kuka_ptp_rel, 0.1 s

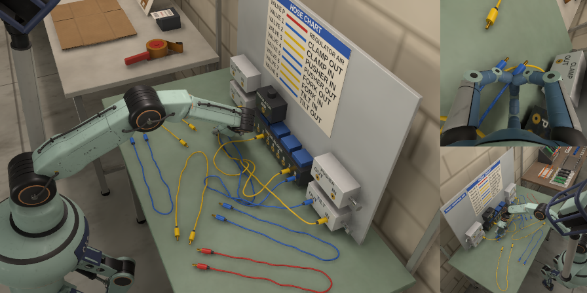R joints -22 50 63 48 67 -45, 507 412 47, -26 69 -68, 78 56 27, 2, tips 0 -10 133, 5 3 129, -9 7 133. Torso joints 220. Base. Camera 485 -798 1105, 1 72 -70, 100 -2 0

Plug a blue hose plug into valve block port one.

PTP_REL {A1 -0.53, A2 -1.62, A3 3.12, A4 1.35, A5 -3.58, A6 1.35}
GRIP(0.0)
SET_thumb({thumb_x 0.0, thumb_y 1.3, thumb_z -0.6})
SET_index({index_x -1.0, index_y -1.0, index_z -0.9})
SET_middle({middle_x 1.1, middle_y -0.7, middle_z -0.5})
